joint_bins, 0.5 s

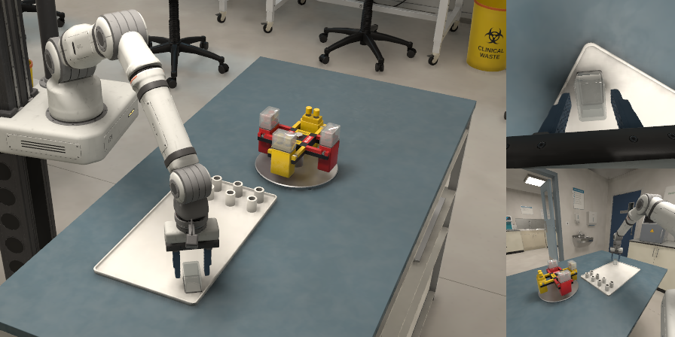R joints 45 57 73 0 50 22, 532 -466 45, 0 0 -100, -92 -39 0, 52. Torso joints 570. Base. Camera 920 -1674 1093, -18 83 -53, 97 23 3

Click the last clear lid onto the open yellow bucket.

128 131 127 129 127 127 121 128 128 128 128
